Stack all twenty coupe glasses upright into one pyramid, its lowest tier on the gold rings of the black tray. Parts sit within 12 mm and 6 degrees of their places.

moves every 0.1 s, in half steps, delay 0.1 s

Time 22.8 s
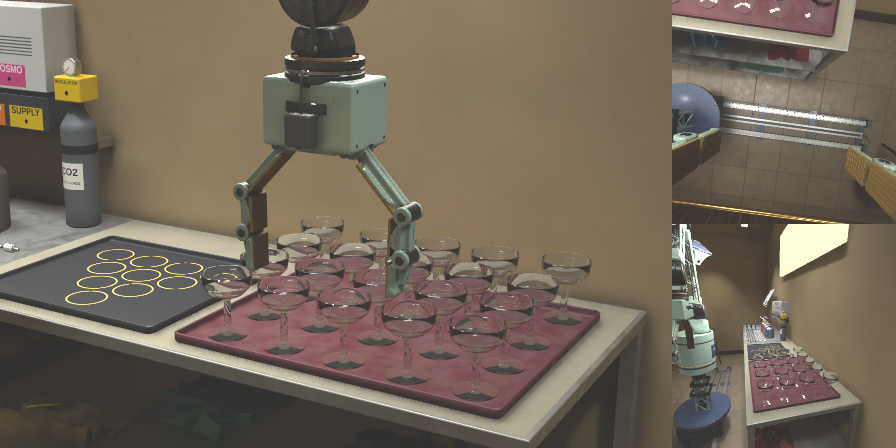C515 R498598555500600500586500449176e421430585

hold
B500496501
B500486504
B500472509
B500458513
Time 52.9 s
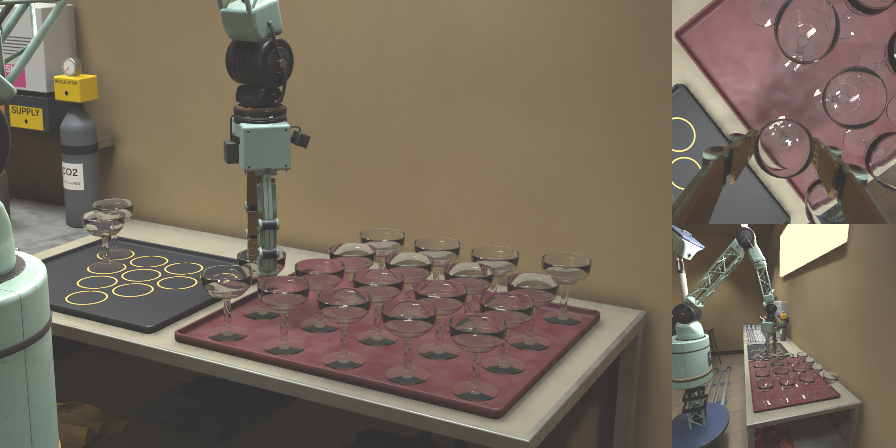C515 R470638706500600500525500403083e445442676

R500496500
R500476500
R498454501
R489442512
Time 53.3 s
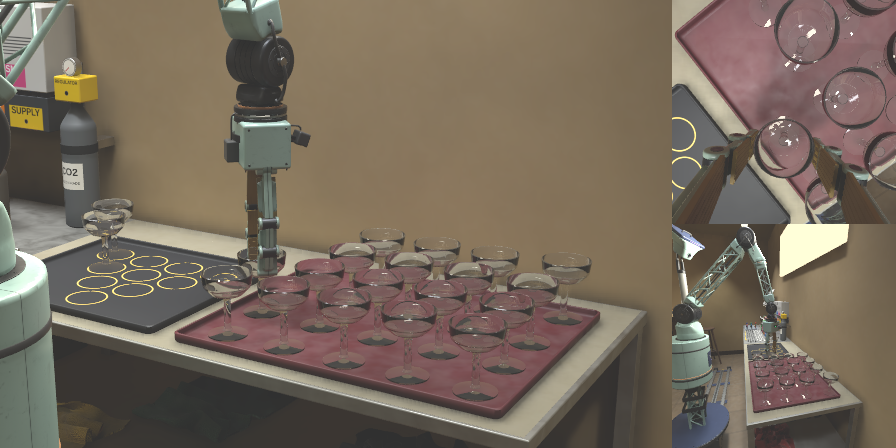C515 R471636706500600500525500403083e444441675

R478446530500502500500
R456456553
R442466574500502500500
R433478584500502500500
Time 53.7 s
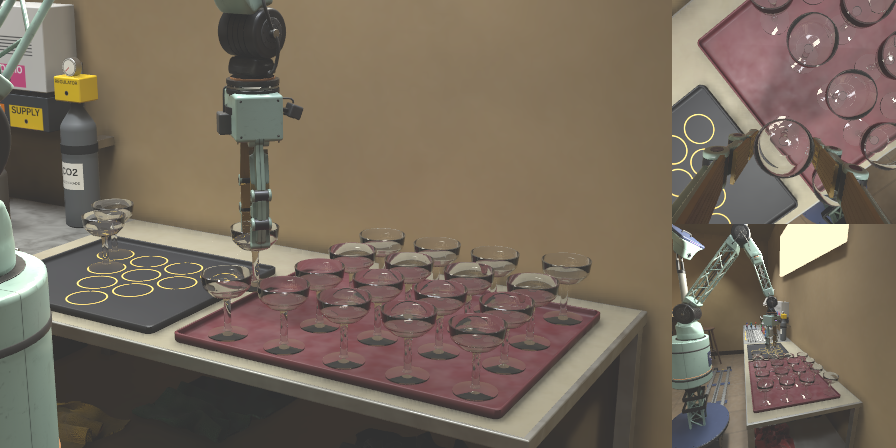C515 R466625712500600500524500403083e435434672

R430486587501504502500
R430492587
R430496587503504503500
R430498587503504503500
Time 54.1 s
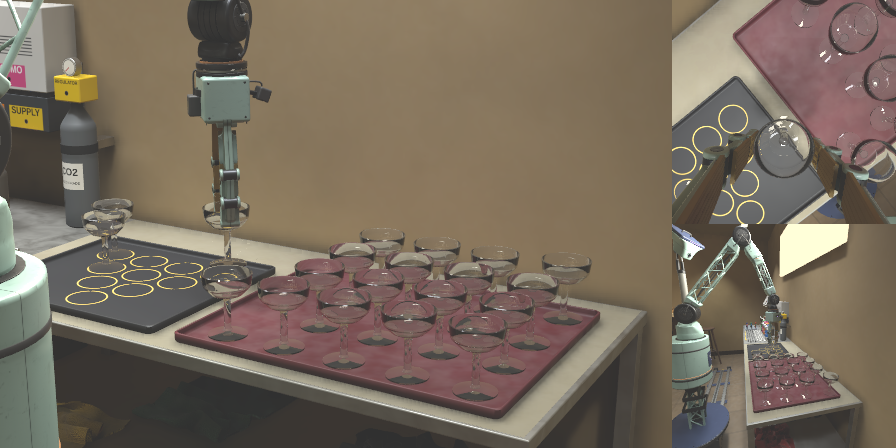C515 R452622729501600498522498402083e422434680

R428500588504504502500
R428502588504504502500
R430504587
R431508588504504505500
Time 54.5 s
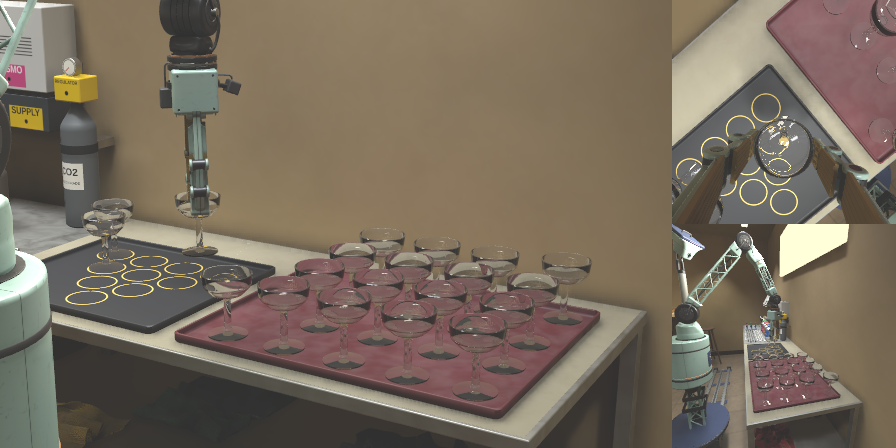C515 R437621747502600498519498402083e412437689

R431510588
R431514588504504502500
R431518586504504502500
R434522583
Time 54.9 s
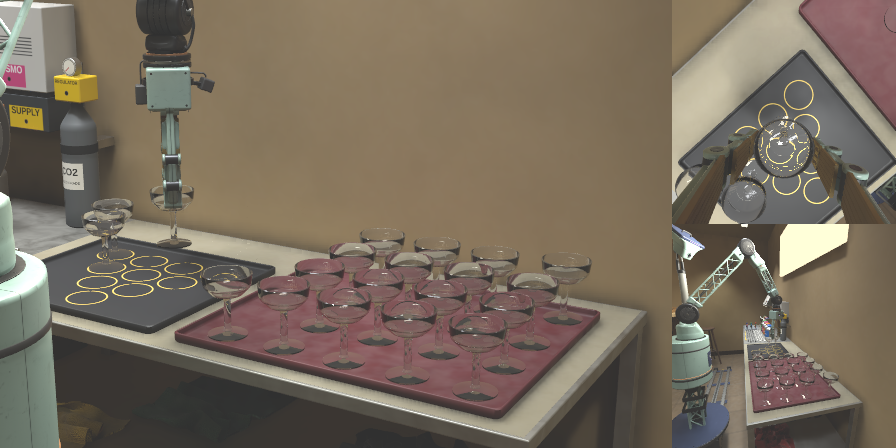C515 R422623765501600498516498401083e403443699

R439526576504502502500
R454530558
R472528535
R487518516
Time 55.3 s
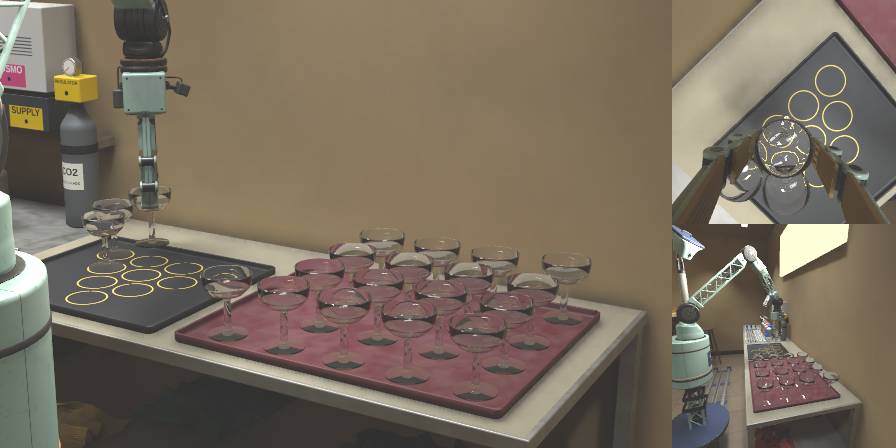C515 R410628780501600498514498401083e396451709

hold
hold
hold
hold
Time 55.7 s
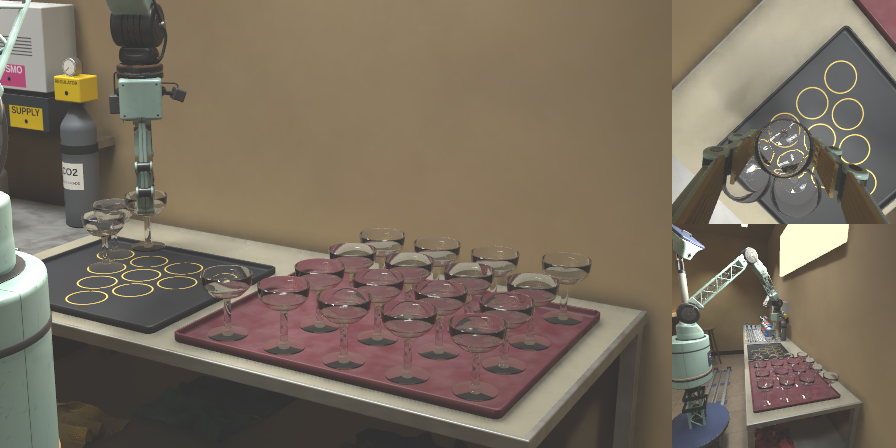C515 R408630782500600500515500401083e395452711

hold
R502500499
hold
hold
hold
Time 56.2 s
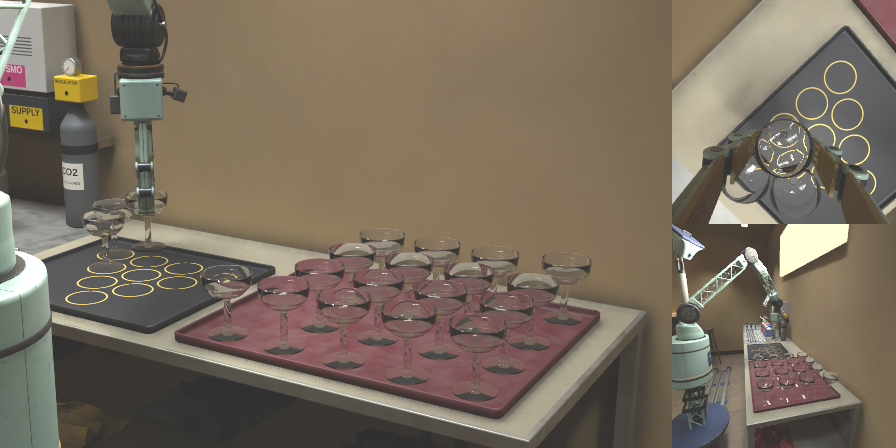C515 R408630782500600500515500401083e395453711

R499514498
R497528500
R498536501
R500528500
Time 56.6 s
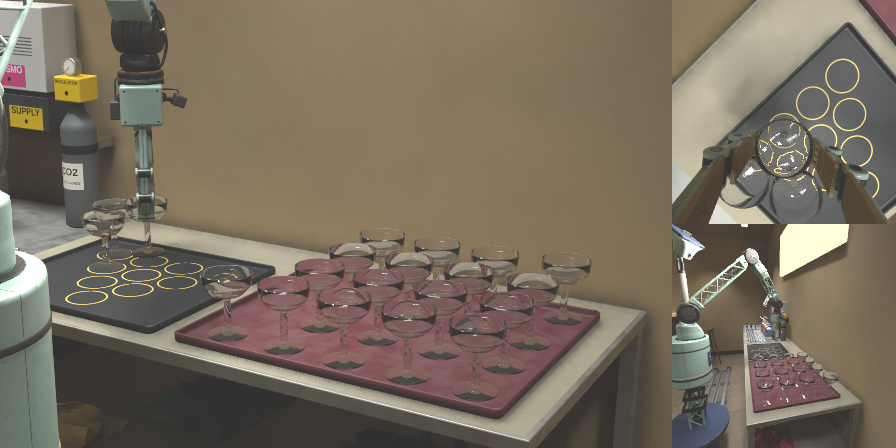C515 R408634782500600500515500401083e396454712

R500518500
R500512500501500502523
hold
R500502500
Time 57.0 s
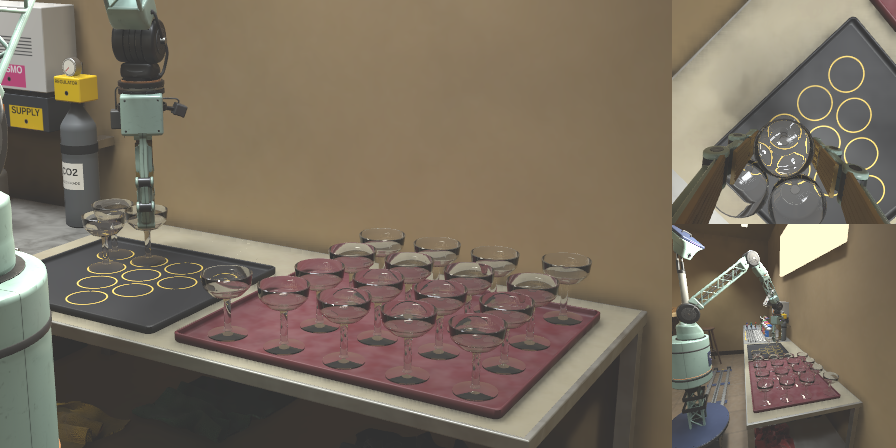C515 R408638782500600500515500401084e396457714

hold
hold
hold
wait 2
R500476500
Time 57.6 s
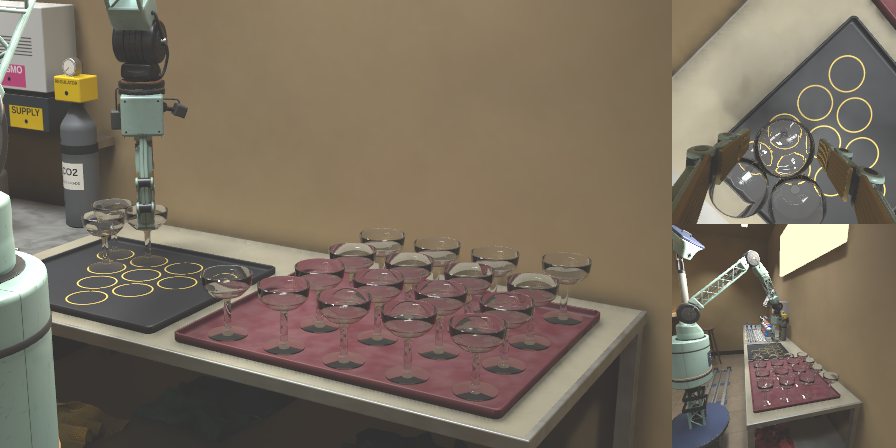C515 R408638782500600500515500401106e396457714

R500452497
R508438482500494500500
R518446463500484500500
R532458436500474500500
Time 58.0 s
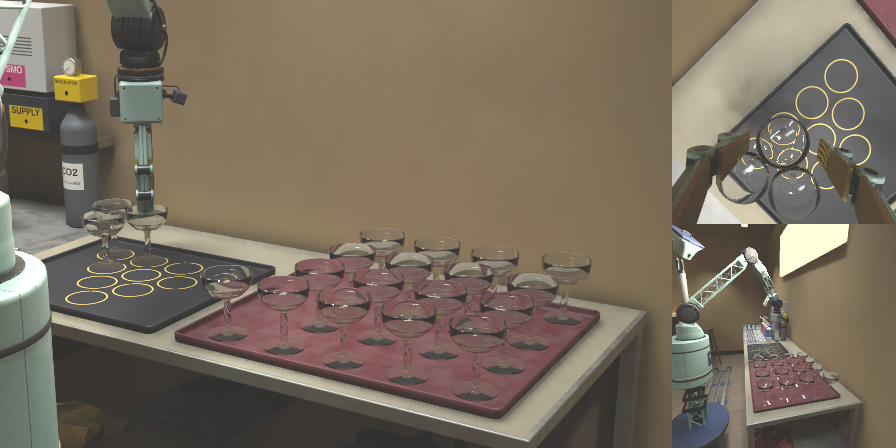C515 R408630780500600500516500401106e396452710

R539466414497466500500
R545476408497462500500
R544482410497462500500
R542488414497462500500
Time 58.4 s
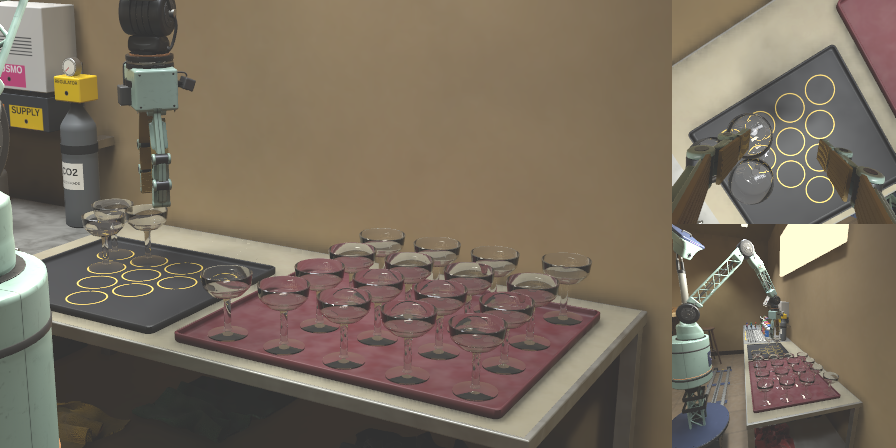C515 R416623765500600501538501407106e400442698

R539492419497462500500
R539494422496462498500
R536494422496462498500
R536496425496462498500
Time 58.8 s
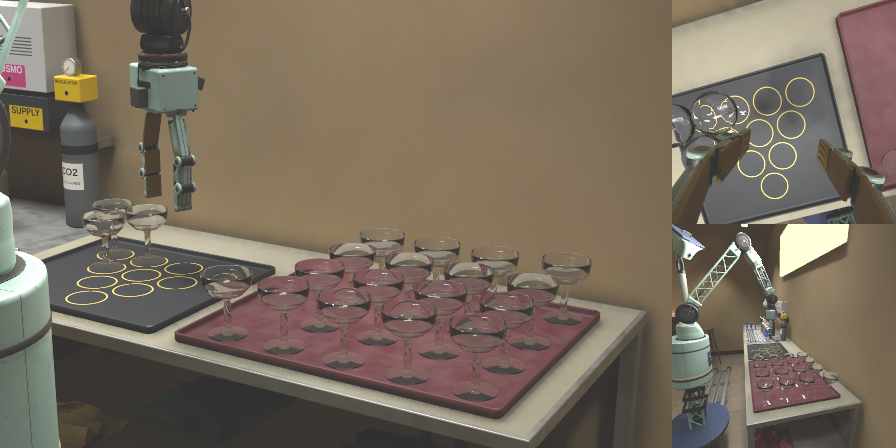C515 R425621748500600502562502421106e406435688

R537496426496462498500
R535498428497462500500
R534498426497462500500
R536500425496462498500
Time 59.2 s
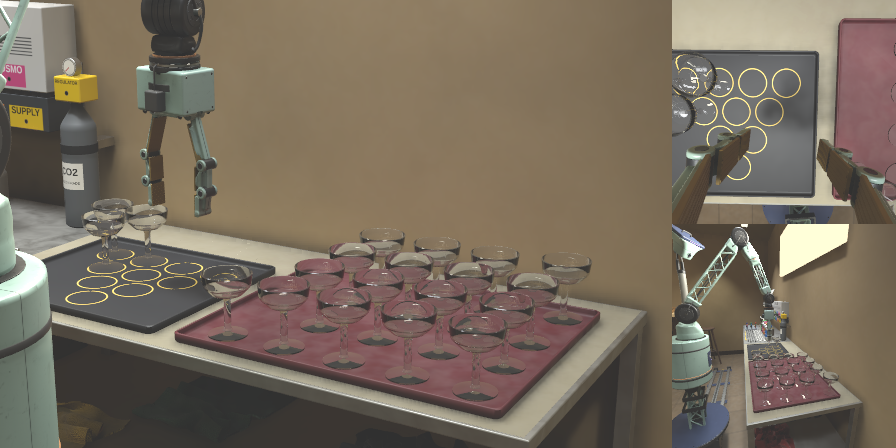C515 R432620733499600501581501441106e411431680

R537500426496462498500
R537502426497462500500
R537504423497462500500
R537504421497462497500
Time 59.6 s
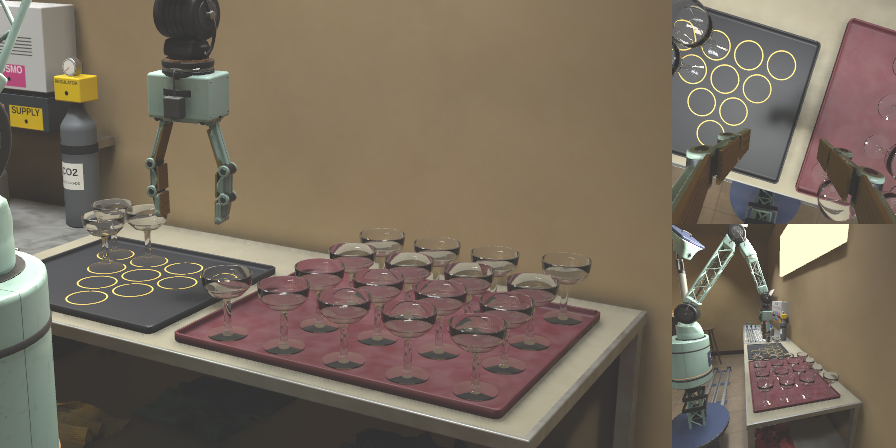C515 R440620718499600501594501466106e417428673

R539506419497462497500
R541506412497462497500
R542510411497462500500
R542516408496464498500
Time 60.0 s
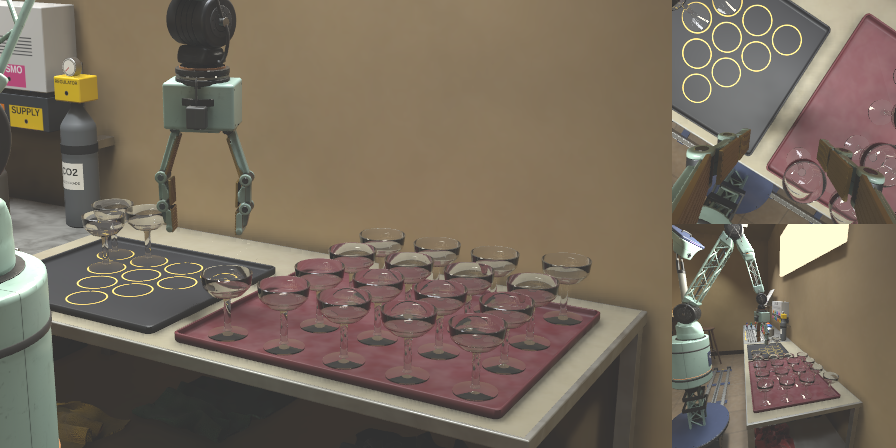C515 R448621701499600501600501493106e424426665

R542522411496468498500
R534526432497476497500
R522524455497484497500
R510516481496492498500
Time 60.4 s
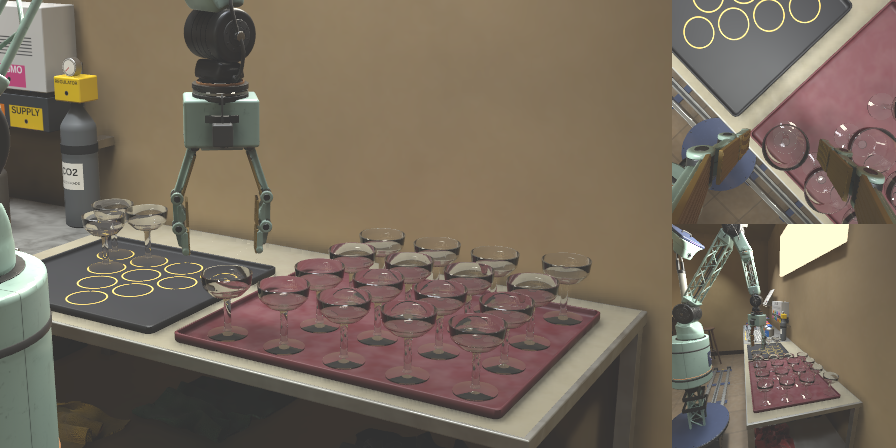C515 R456625683499600502599501516106e435427658

hold
hold
hold
R500516500
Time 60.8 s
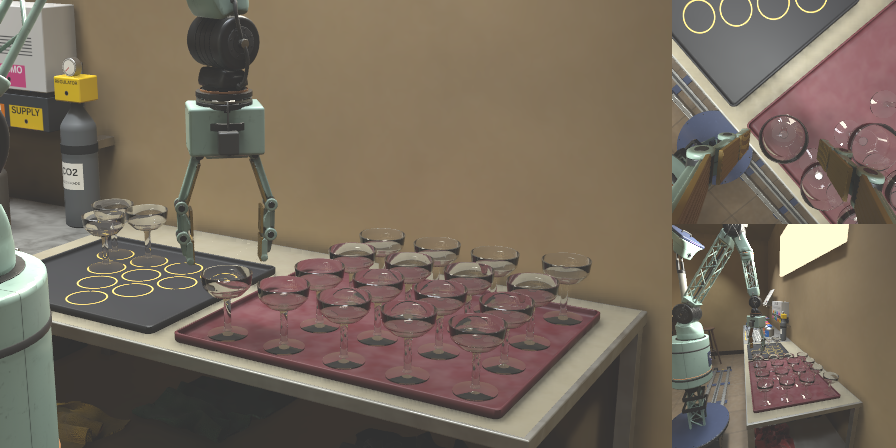C515 R458627681500600500598500520106e437428659

R499530498
R499544498
R499544498500500500483
R500536500
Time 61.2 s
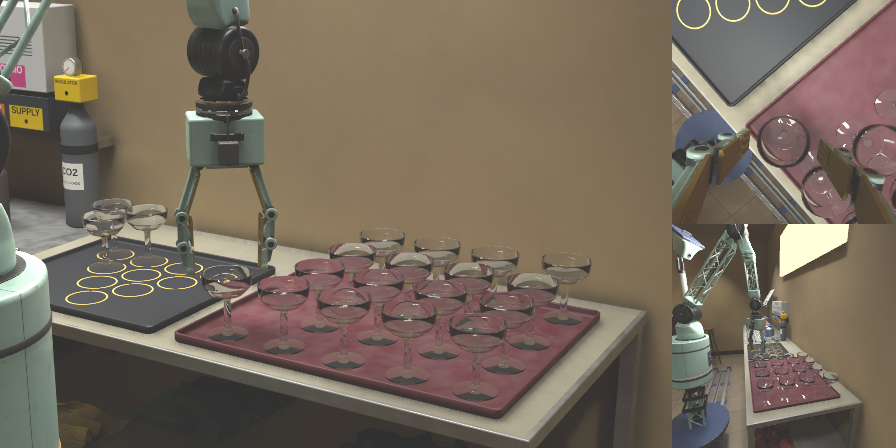C515 R458632681500600500598500520106e441432663

R501524502
R500510500
hold
hold
